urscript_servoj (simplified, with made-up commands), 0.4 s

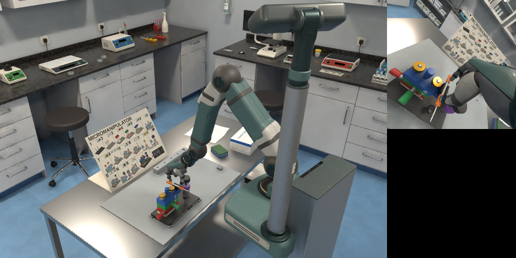R joints -10 37 129 -23 -1, 518 92 151, 0 -1 -100, 98 19 0, 30, tips 15 16 125, 15 78 125, 7 44 74. Torso joints 840. Base. Camera -471 875 1125, 65 -58 -49, -67 -74 0
servoj([-0.1664, 0.6390, 2.2594, -0.4037, -0.0250])
rq_move(176)
set_thumb([0.015, 0.016, 0.125])
set_index([0.015, 0.078, 0.125])
set_middle([0.007, 0.044, 0.074])
set_torso([0.840])
set_base([0.000, 0.000, 0.0000])

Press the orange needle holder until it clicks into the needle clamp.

servoj([-0.1681, 0.6900, 2.2349, -0.4288, -0.0234])
set_base([0.000, 0.000, -0.0001])
